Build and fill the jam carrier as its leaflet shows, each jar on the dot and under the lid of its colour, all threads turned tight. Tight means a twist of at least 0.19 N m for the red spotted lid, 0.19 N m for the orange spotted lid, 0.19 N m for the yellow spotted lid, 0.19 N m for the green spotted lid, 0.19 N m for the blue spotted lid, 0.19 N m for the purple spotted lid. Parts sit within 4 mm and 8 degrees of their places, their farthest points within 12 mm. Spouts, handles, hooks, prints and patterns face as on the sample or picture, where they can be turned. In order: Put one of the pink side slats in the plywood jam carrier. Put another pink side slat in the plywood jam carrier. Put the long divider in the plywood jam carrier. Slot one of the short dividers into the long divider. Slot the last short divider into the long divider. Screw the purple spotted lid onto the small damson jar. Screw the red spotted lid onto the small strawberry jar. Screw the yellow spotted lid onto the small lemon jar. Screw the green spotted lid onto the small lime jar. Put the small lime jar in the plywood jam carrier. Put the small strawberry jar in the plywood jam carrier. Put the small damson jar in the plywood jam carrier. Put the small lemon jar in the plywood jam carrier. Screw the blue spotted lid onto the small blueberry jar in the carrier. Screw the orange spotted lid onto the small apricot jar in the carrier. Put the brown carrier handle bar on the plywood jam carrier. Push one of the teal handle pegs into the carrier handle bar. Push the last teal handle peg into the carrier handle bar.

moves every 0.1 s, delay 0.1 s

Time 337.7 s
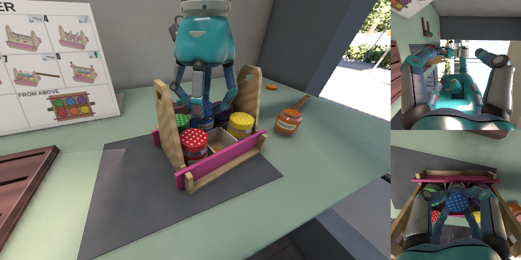C538 R504524306500600501598500478035t500477622i526500622m500525621r478500622e572471329 L403487272583500556460429559091t500552623i552500623m500448623r447500623e364462174 E476538

R500504499m502458469r540499469
R500501499m502458469r540499469
Rm502458469r540499469
Rm502458469r540499469
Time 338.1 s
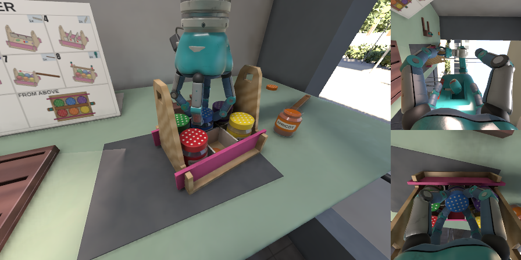C538 R504527306500600501598501478035t500477622i526500622m500525621r478500622e572473329 L403487272583500556460429559091t500552623i552500623m500448623r447500623e364462174 E476538

Ri456499462m502458469r540499469
Ri456499462m502458469r540499469
Rm502458469r540499469
Rm502458469r540499469
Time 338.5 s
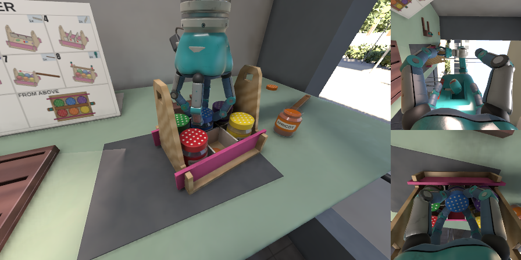C538 R504527306500600501598501478035t500477622i526500622m500525621r478500622e572473329 L403487272583500556460429559091t500552623i552500623m500448623r447500623e364462174 E476538

R501499500t500519491i470499484m502473487r525499487
Rt500502499i496500499m500497499r503500499
Rt500499500i501500500m500501500r499500500
Rt500498500i502500500m500502500r498500500
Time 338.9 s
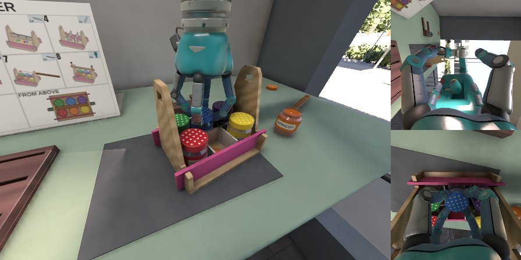C538 R504527306500600501598501478037t500476622i527500622m500526622r477500622e572473329 L403487272583500556460429559091t500552623i552500623m500448623r447500623e364462174 E476538

R500500499t500497500i502500500m500502500r498500500
hold
Ri501500500
hold
